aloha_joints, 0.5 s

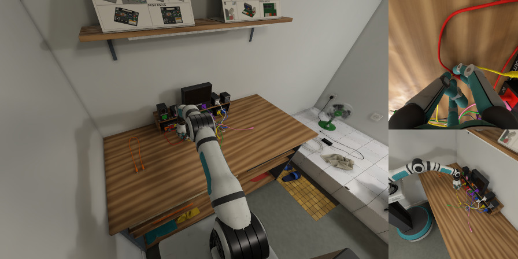R joints 7 67 54 -2 58 49, 769 -94 24, 2 -3 -100, 58 -82 3, 35, tips 0 28 100, 12 -4 147, 15 19 147, -14 19 147, -12 -4 147. Torso joints 683. Base. Camera 20 153 835, 67 -30 -68, -41 -91 0
[0.124, 1.173, 0.936, -0.030, 1.010, 0.848, 0.22, 0.000, 0.028, 0.100, 0.012, -0.004, 0.147, 0.015, 0.019, 0.147, -0.014, 0.019, 0.147, -0.012, -0.004, 0.147, 0.683, 0.000, 0.000, 0.000]

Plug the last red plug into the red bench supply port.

[0.130, 1.177, 0.935, -0.020, 1.005, 0.791, 0.22, 0.000, 0.028, 0.100, 0.012, -0.004, 0.147, 0.015, 0.019, 0.147, -0.015, 0.020, 0.147, -0.012, -0.004, 0.147, 0.683, 0.000, 0.000, 0.000]
